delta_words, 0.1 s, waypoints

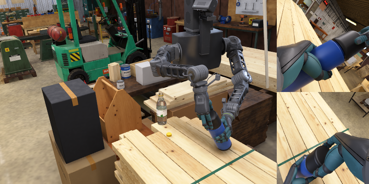R 291 596 987, 40 87 27, -34 42 -84, 77, tips 15 2 125, 23 95 127, 7 93 125, -10 40 65. L 312 698 1015, -91 23 -34, -35 0 94, 50, tips 24 -20 123, 17 -94 125, 4 -76 125, -12 -84 122. Base. Camera 2090, -3 40 91, 100 8 0

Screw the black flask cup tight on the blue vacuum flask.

R down 2 away 1 open 3t500494499i501504498m500494500r500500502 L up 1 tipaway 0 close 15t502474493i501514502m500503499r500501500 B500500500
